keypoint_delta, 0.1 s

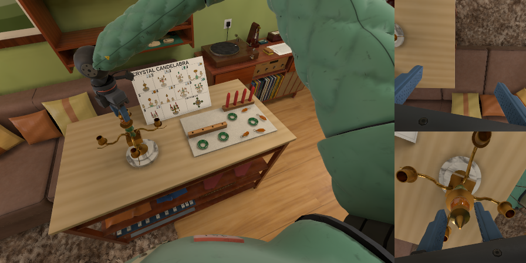R -302 426 433, 0 100 0, 83 0 -55, 42. L -717 149 289, 0 100 0, -99 0 -17, 110. Base. Head -9 50. Camera 706, -2 78 63, 100 3 0

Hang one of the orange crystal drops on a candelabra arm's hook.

R501500500 L498500499501499499501499499 B500500500
